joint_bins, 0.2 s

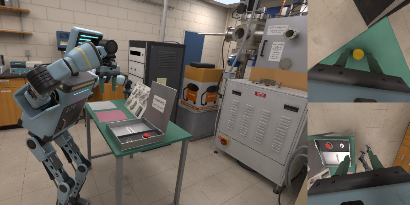R joints 151 39 -87 85 -62 116 -92, 468 -234 404, 0 0 -100, -56 -83 0, 56. L joints 95 97 -96 44 -75 66 -147, 197 882 19, 0 17 -99, 100 -7 -1, 54. Torso joints 418. Base. Camera 846 -1036 625, -16 94 -30, 98 19 8

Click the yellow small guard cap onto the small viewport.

128 128 128 128 128 128 128 129 128 127 127 126 130 127 127 124 128 128 128 128
